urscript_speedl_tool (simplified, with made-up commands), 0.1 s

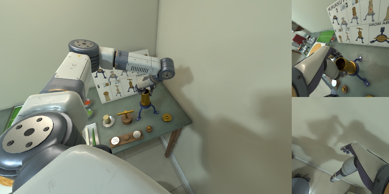R 306 170 -17, 0 100 0, 93 0 37, 96, tips 15 -12 123, 21 106 124, 4 106 125, -13 107 122, -28 104 102. L -5 503 496, 0 100 0, 95 0 -32, 46, tips 15 -13 125, 24 -74 126, 7 -74 126, -10 -40 66, -21 -39 60. Base. Head 39 47. Camera 686, 0 74 68, 100 0 0

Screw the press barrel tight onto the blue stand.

right: speedl(in_tool([0.000, 0.000, 0.000, 0.00, 0.00, 0.00]), a=5)
right: rq_move(0)
right: set_thumb([0.000, 0.000, 0.000])
right: set_index([0.000, 0.000, 0.000])
right: set_middle([0.000, 0.000, 0.000])
right: set_ring([0.000, 0.000, 0.000])
right: set_little([0.000, 0.000, 0.000])
left: speedl(in_tool([-0.002, -0.004, 0.007, -0.01, -0.01, 1.87]), a=5)
left: rq_move(177)
left: set_thumb([0.012, -0.086, -0.010])
left: set_index([-0.009, 0.029, 0.002])
left: set_middle([0.000, 0.036, -0.010])
left: set_ring([0.000, -0.010, -0.020])
left: set_little([-0.002, -0.010, -0.021])
set_base([0.000, 0.000, 0.00])
set_head([0.00, 0.00])
